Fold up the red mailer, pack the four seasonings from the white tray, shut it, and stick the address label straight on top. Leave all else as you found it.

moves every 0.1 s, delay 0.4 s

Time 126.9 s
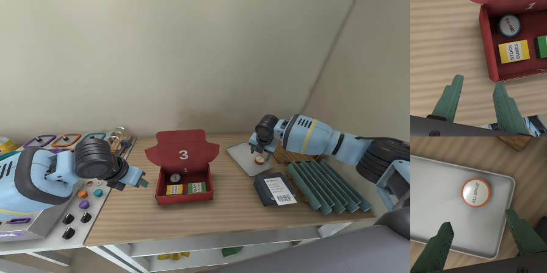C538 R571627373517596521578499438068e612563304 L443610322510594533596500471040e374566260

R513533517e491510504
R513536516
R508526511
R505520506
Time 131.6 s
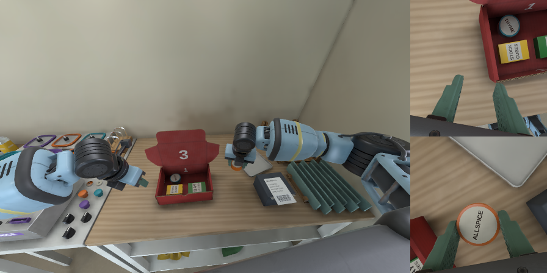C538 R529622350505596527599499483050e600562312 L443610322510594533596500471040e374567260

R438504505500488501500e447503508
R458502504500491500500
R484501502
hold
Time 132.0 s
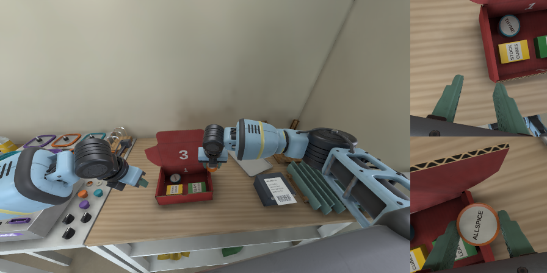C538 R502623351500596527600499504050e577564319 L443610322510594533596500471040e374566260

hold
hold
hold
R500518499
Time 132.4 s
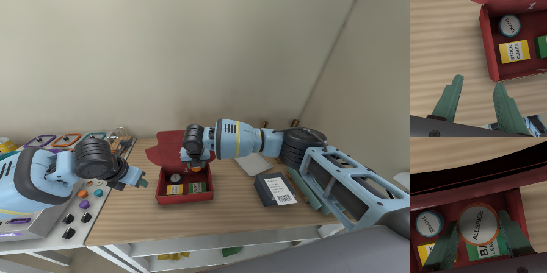C538 R491624352498596527599499511050e567564319 L443610322510594533596500471040e374566260

R500536499
R499542499
R498533500501500501500
R499524499
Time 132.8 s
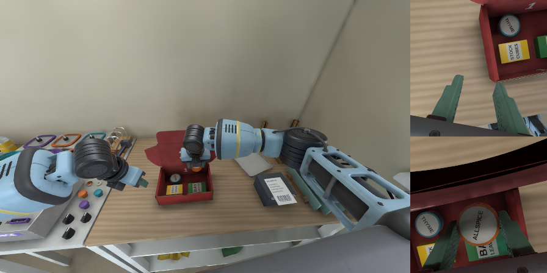C538 R491629352498596527599499511050e567566319 L443610322510594533596500471040e374566260

R500515500
R501511501
R501511500500500500508e498501499 L500499501499498499500
R500507499e498500500 L499492503492490494500
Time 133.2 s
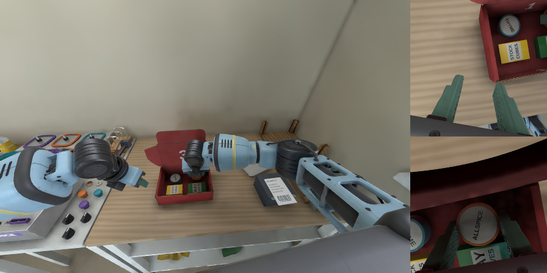C538 R490642352497596527599500511050e565574317 L443610322510594533596500471040e374566260

R500498500 L499485505485481488500
R500477500 L500482507482477485500
R500454501 L500480508482477485500
R501445500500498500500 L500479508482477486500
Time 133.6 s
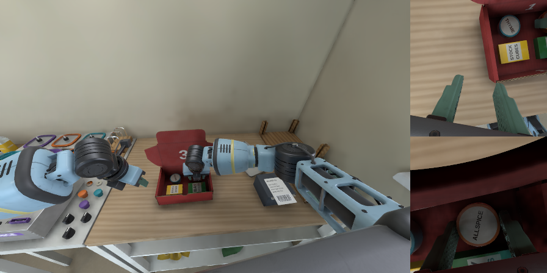C538 R490646352497596527599500511058e565575317 L442607323513595527598492482040e374566261

R504447497500494500497e512471505 L500480508482476486500
R514454495500483501500e528473503 L501481509482476485500
R525462493501472501497e543479498 L501481511482477485500
R530470491501467502500e549485493 L503482513482477485500
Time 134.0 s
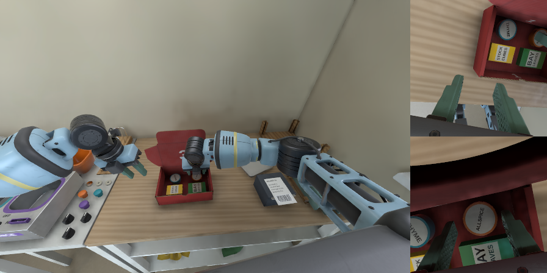C538 R491627352496596528599500514057e567568319 L442599327529596507593470522040e377564265

R530471490501466502497 L504480515482477486500
R530473489501466502500 L503483516482477486500
R529473491501466502497 L503485519482476485500
R527474496501466502500 L503486522482476485500
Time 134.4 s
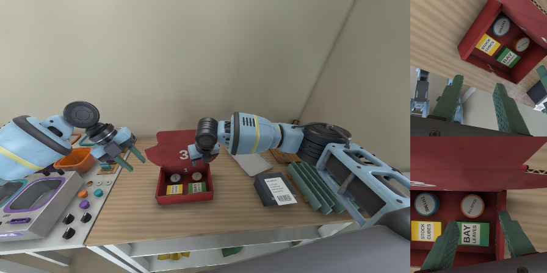C538 R500612349485595526588502547052e583558318 L443591331547588497574463557040e380564268

R524476502501465502497 L504487524482477485500
R520478512501465502500 L505488527482477485500
R514479523501466502497 L505491530482477486500e510501509
R507484534501470501500 L505494530484478487500e510500508
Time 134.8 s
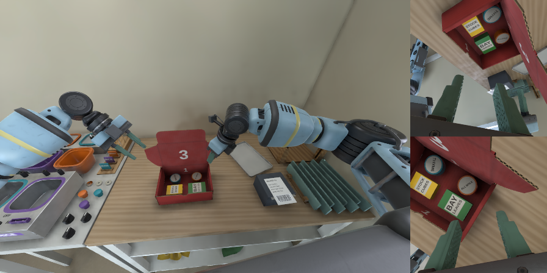C538 R512600346471594516554503584046e601554312 L444584339567574494540471587040e383564272

R500489542501473501500 L505495529486480488500e511502508
R497492536501479501500 L504495523489485491500e509502507
R499498518 L501500512494493496500
R500500504501498500500 L500499503499498499500
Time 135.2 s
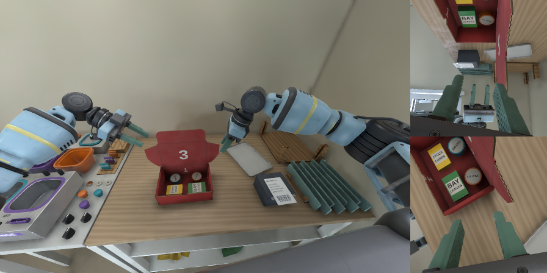C538 R519592355464593500508503600040e601552312 L446580351582557502503492600040e388565276

hold
hold
hold
hold
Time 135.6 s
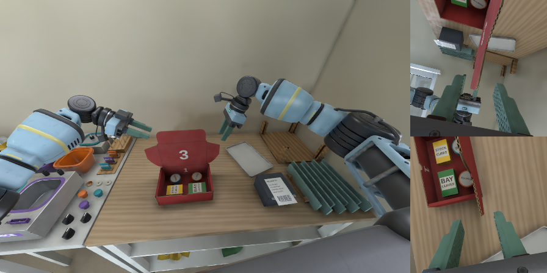C538 R518589364463593494489502599040e594551315 L447579357586550508489503599040e391566277

R500501501
hold
hold
hold
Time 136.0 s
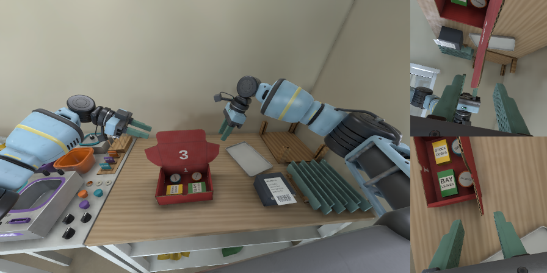C538 R518590364463593494489502599040e594551315 L447579357586550508489502599040e390566277

R496510500 L508504501
R492519499 L515508501501500500500
R491524499 L518511502
R492522499501500500500e497506500 L517510502
R492522499 L518509502501500500500
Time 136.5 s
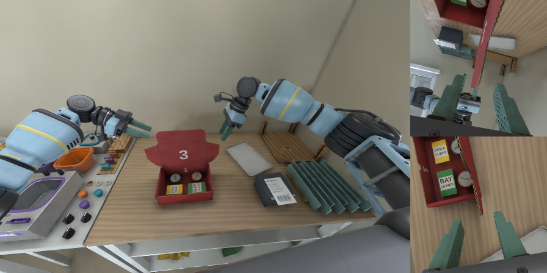C538 R518590364463593494489502599040e593552315 L447579357586550508489502599040e391566278

R492520499501500500460 L516509501501500500460
R495514499 L510507501
L503502501
R500499500
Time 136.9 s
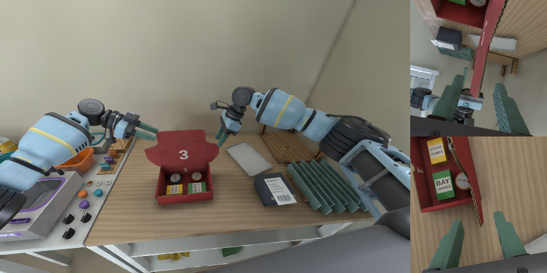C538 R514600364463593495489501599040e591556316 L455583358586550509489501599040e393569279

hold
hold
L500501499502500500500
L500501496514500502500
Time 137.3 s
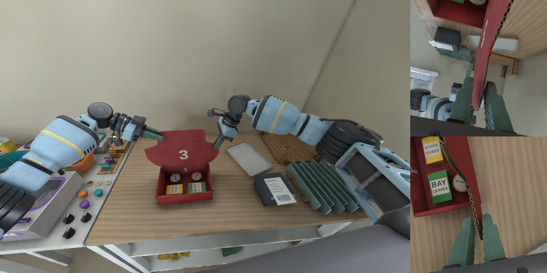C538 R512605364463593495489501599002e591558316 L459585359586550509489500599003e394570279

L501502493527500503500
L501504491533500504500
L501505491534500504500
L501507492534500504500e480520471
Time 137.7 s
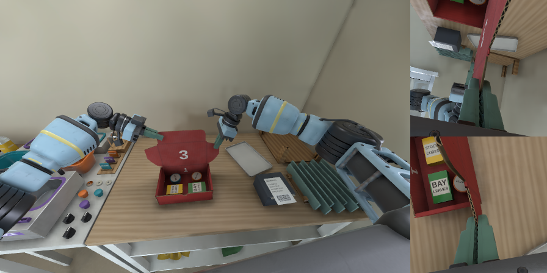C538 R512605364463593495489501599002e591558316 L459585359586550511489497599002e392571277

L501508493534500504500e485521472
L501509494534500504500e491524473
L501509494534501504500e496527474
L501510495534501504500e502531476
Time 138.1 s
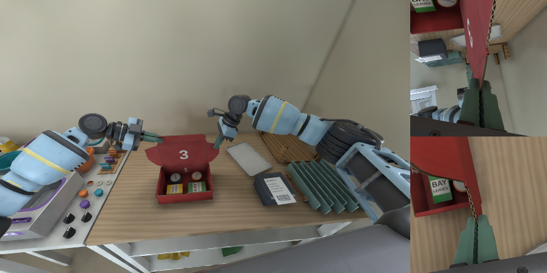C538 R512605364463593496489500599002e591558316 L459586355583543534490450586002e382580265

L501511497534501504500e509535478
L501511498534500504500e519540480
L502510499533500503500e535550480
L502510500533500504500e552555483
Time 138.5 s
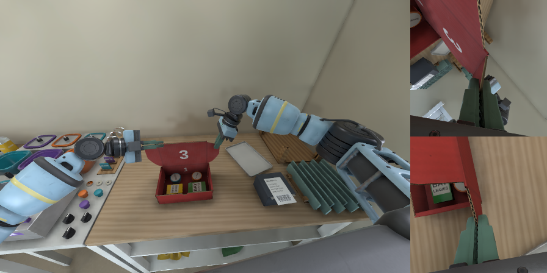C538 R512605364463593496489500599002e591558316 L459589352581525553494414550002e380591254

L502510501534500504500e562550488
L502510502534500503500e558535496
L502509502531500503516e545520502
hold
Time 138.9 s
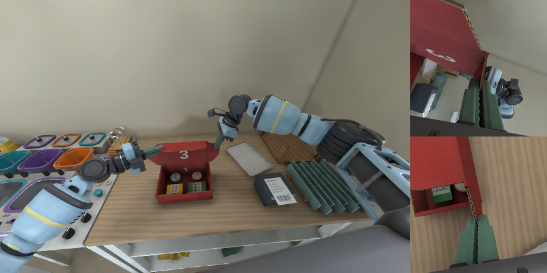C538 R512605364463593496489500599002e591558316 L459593351581501559500400502002e395611245

L502500500500499500533
L500498499490499499500
L498499497488500499511
L484498488486501500500
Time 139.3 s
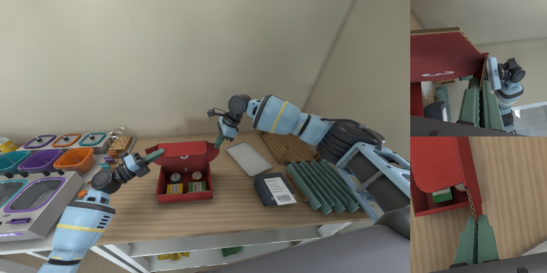C538 R512605364464593496489500599002e591558316 L459597351581479554504409458011e413621245

L469497479484502501500
L465491482484508508500
L470485490485515516500
L476482498488519521500
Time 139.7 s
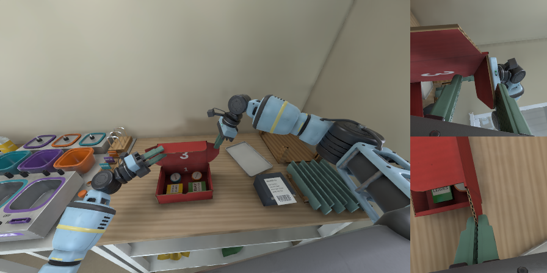C538 R512605364463593496489500599002e591558316 L459596350581485557503405470043e405619242

L480485501492521523497
L485488502500522523500
L490492503507522522500
L494496504511523521500
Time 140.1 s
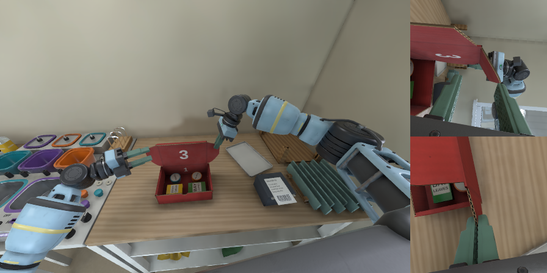C538 R512605364463593495489501599002e591558316 L445591344589512545517402492043e387603247

L495498505513523520500
L496499506515523519500
L497500507516523518500
L497501508517523517500
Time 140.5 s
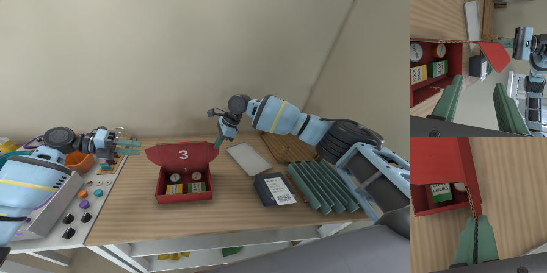C538 R512605364463593495489501599002e591558316 L439587345588545514547415475040e386587264

L497502509517523516500
L498502509518523516500
L498502509518522516500
L498503510518522516500
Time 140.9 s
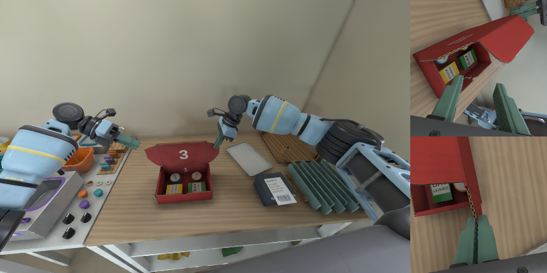C538 R512605364463593495489501599002e591558316 L438587347577564500553436444040e392575276

L498503510518523515500
L498502511518523515500e503487505
L499501511518522514500e501488503
L499501507512514509500
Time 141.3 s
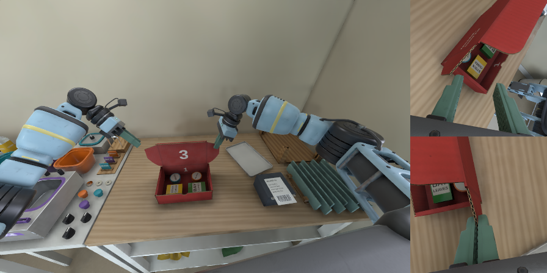C538 R512605364463593495489501599002e591558316 L437588351558582496540468414040e397567282

L499500502504505503500
L499501500
L500500500500500500500
L501501501
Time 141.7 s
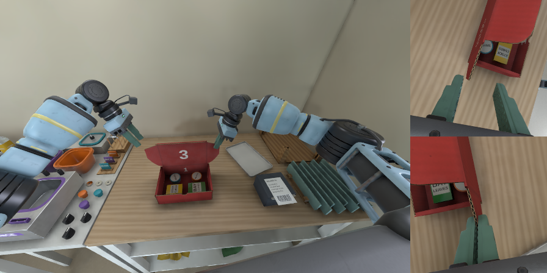C538 R512605364463593495489501599002e591558316 L436588356539592503513498401040e398563283

L503508501
L507517501501500500500
L509522502501501500500
L508523502
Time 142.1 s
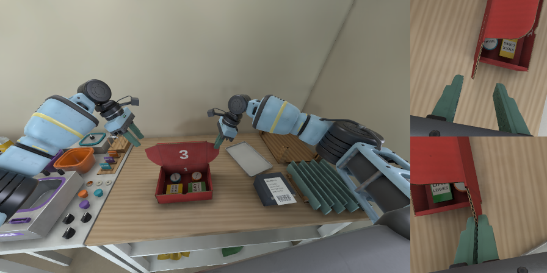C538 R512605364463593495489501599002e591558316 L436589356537593504511500401040e398563283

L508523502501501500500
L507522502501501500460
L505513501
L502505500
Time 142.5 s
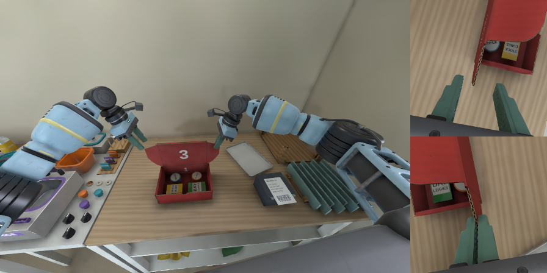C538 R512605364463593495489501599002e591558316 L439596357537593504510501400040e399568283

hold
hold
hold
R500500500500501500500 L500500500500499500500
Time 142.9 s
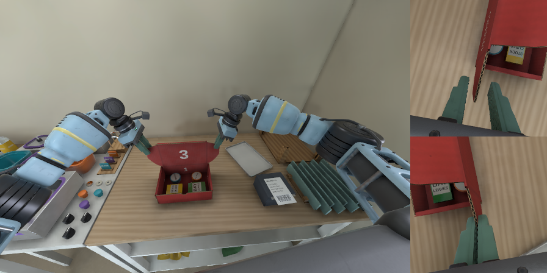C538 R512605364463593495489501599002e591558316 L441603357537593505509501400012e400571283

R500500496502511501500 L501501496501489500500
R500501490504523501500 L502501491503478500500
R500501487504528502500 L504502488503473500500
R499502488503528502500 L504502488502472499500
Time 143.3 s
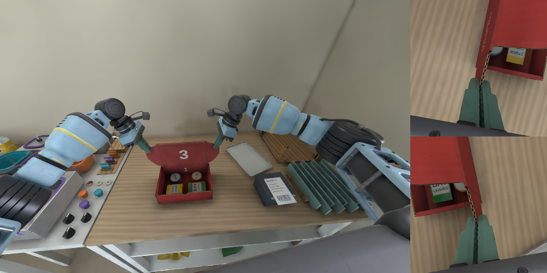C538 R512605364463593496489500599002e591558316 L441603357537593505510501400002e400571283

R497502489502528502500 L505502489502472499500
R496502489502528502500e506497498 L505503490502472499500
R495503490502528503500 L507503490502472498500
R495503490502528503500 L507503491501472498500
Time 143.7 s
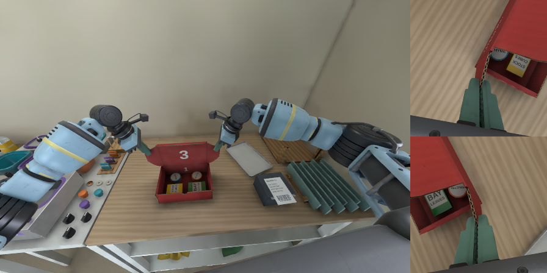C538 R512605359464592515527495596002e599558313 L442604353533592522545505411002e392577275

R494503491501528503500 L508503492501473498500
R493503492501528503500 L508503493502472498500
R492503493502528504500 L509504494502472497500
R492504493502528504500 L509504495502473497500
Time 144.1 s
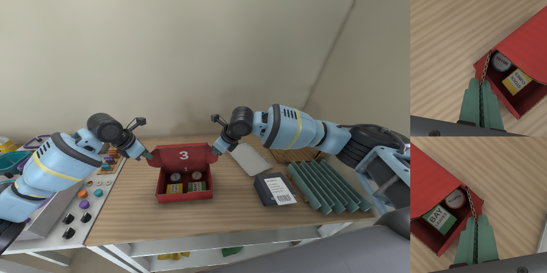C538 R510605354470590533564493576002e600558312 L445604349523589539578507437002e389582270

R491504494501528504500e476505508 L510504496502473497500
R491504495501527504500e474504508 L510504497502473496500
R492505495503525505500 L509505496503475496500
R493507493505521505500 L508507495506479497500e512510502
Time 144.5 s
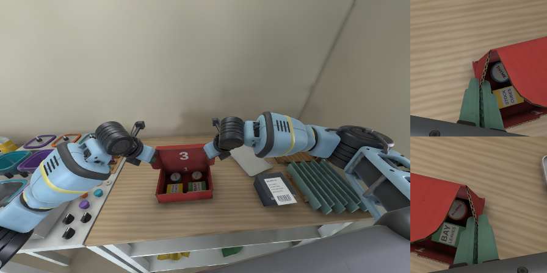C538 R507606350482587547590495543002e594560315 L449605346509586549597505475002e392587270

R496510490510513503500 L505510491510487498500
R499514488514505502500 L503514488514495500500
R501516487516500502500 L501516486516500502500
R502517487516500501500 L501517487516501502500
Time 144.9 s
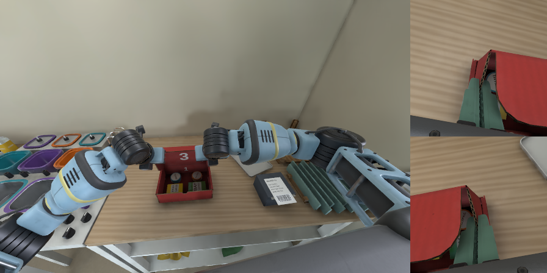C538 R504608347496581559600501505002e584563317 L453606343493581558599499514002e399592271

R502517488516500501500e494516497 L501517488516500502500
R501517489517500501500e492516497 L501517489517500502500
R501518490517500501500e490518496 L501518490517500502500
R501518491517500501500 L500518491517500502500
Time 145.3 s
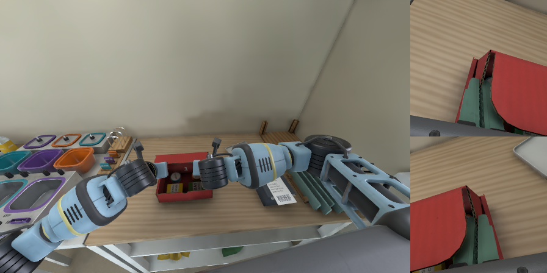C538 R504613342495562578600504504002e582570316 L454612338490562578599496515002e394599261

R501518492517500501500 L500518492517500502500
R501517493517500501500 L500517493517500502500
R501511495511500500500 L501511495511500501500
R500504498
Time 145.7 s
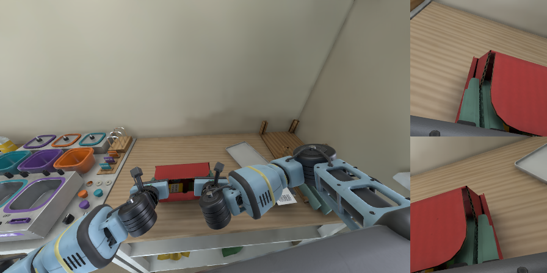C538 R504619338493541591600505505002e578578315 L454618334489542590599495514002e392606250

hold
hold
R500501500 L500501500500500500520
Le499498503
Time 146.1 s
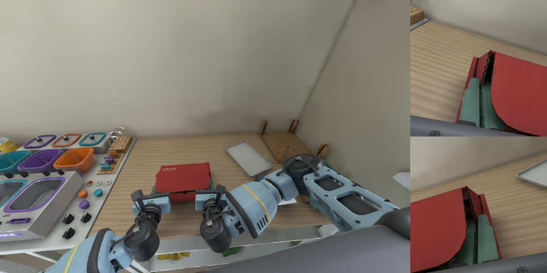C538 R505624336493526596600505506002e575584313 L454623332489526596599494513002e392610243

hold
hold
hold
hold
L500499499500500500504
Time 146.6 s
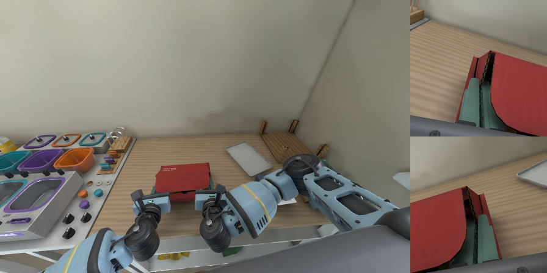C538 R505624336493526596600505506002e575584313 L454623332489526596599494513002e392610244

L502496487
L501492473
L485490477499501501500
L467490490496504503507e465473485
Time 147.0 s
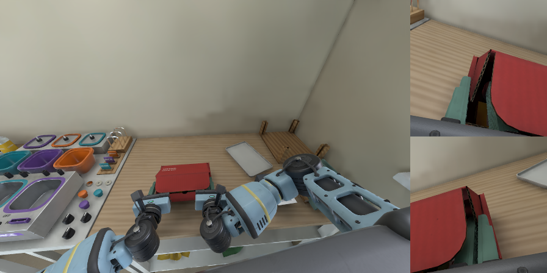C538 R505624336493526596600505506002e575584313 L454623332489526596599494513026e392610244

L471487500490511507500e459459495
L486484504484519510505e463452506
L498484504481523511500e471452512
L502484504481523512506e479454515
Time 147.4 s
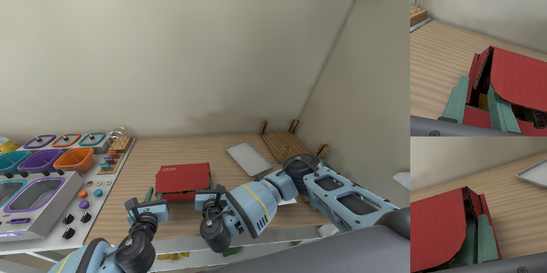C538 R504624336493526596600505506002e575584313 L448619323491528595599496511033e383606238

L503484503482522512500e485456517
L502485502482522512500
L503486502481522512506
L504485502480522512500
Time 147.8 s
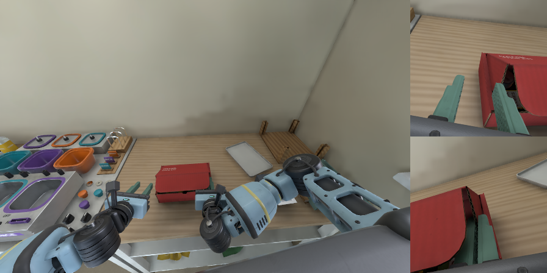C538 R505624336493526596600505506002e575584313 L445613324510549587598510483044e370585241

L507486501480523512505
L513487502479525512500
L521490503479525513503
L533495505480524513500
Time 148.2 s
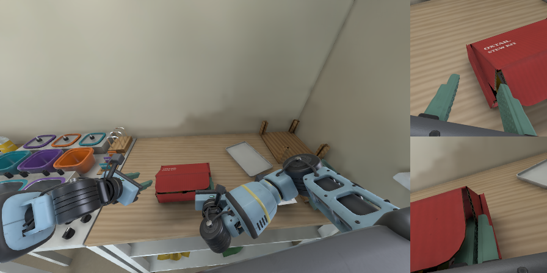C538 R505624336493526596600505506002e575584313 L446606326524572565584519448050e368569250

L543499506481523512503
L548502507482521511500
L548503508484520511500e565488544
L548503509485520511500e571488538
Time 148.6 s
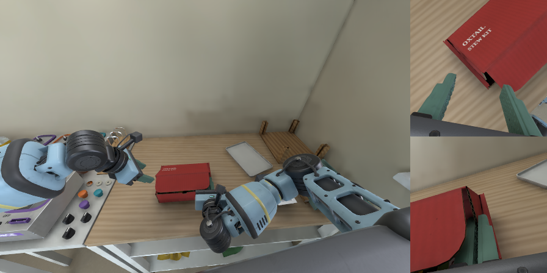C538 R505624336493526596600505506002e575584313 L455601327524594526552510415058e380560269

L545504509486518510503e571492530
L535512506489512507500e557500519
R500500500500501501520 L524516504494507504500
R500500500 L514519502
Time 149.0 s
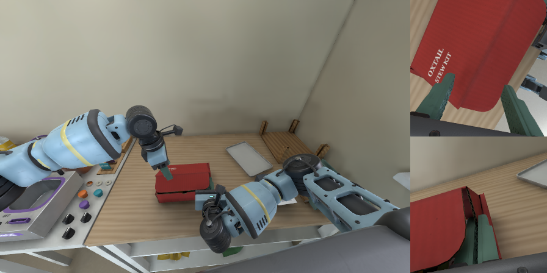C538 R504624336493526596600505506002e575584313 L473602331513599498526495403061e408555289

R500499496499500500514 L509520501
R501495483e496500500 L505513501
R506492474e502508496 L502505501500500500500
R521492484499498498500e527508491 L500501500
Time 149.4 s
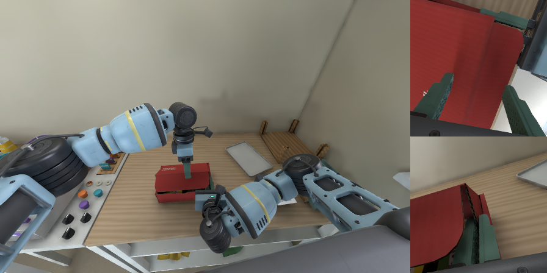C538 R504624336493526596600505505022e575584312 L488608333502598482510482402064e426556295

R533494500496496495508
R527495509492490489500
R514498510488484482507
R505500510484481478500
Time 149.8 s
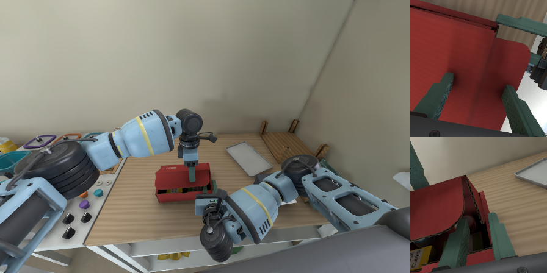C538 R507622328492527596600505506025e579587311 L489611333502598482510482402064e428558295

R502501510482479476507e522453504
R502501510482478476500e516451504
R502501509482478476508e511453502
R502502509482477477500
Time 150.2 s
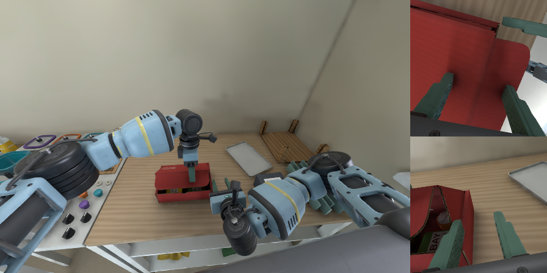C538 R516620332483542589596487525040e595573311 L489611333502598483510483402064e427558295

R500501510482475479506
R498505510481474482500
R495505511482473487505
R492506510485474495500e493477502
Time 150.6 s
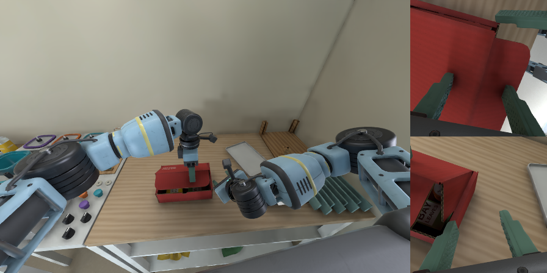C538 R517621337477574564568465564055e601553312 L489611333502598483510483402064e427558295

R490507509487476501500
R489507509488478503503
R489506509488479504500
R489507508488480505500e496523503
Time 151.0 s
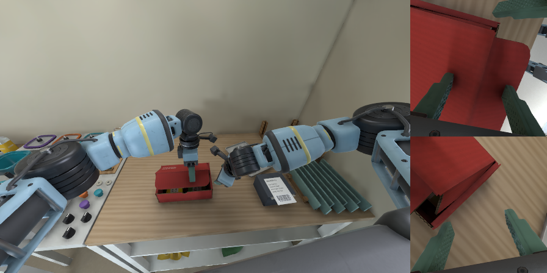C538 R516623341475590537535473590066e599540313 L489611333502598483510483402064e427558295

R490507508489481506500e497536503
R494505505493486504500e498528501
R498503500497494502500
hold
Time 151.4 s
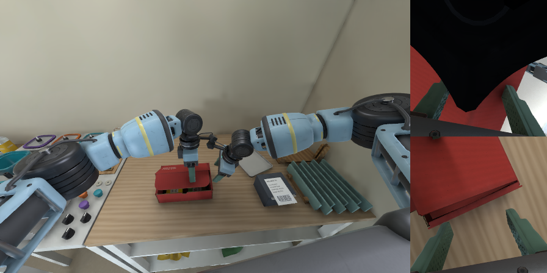C538 R510626345462592506501494600069e596543314 L489611333502598483510483402064e427558295

R500500499
R500501500
R500507500
R499514500 L499501499501501500496
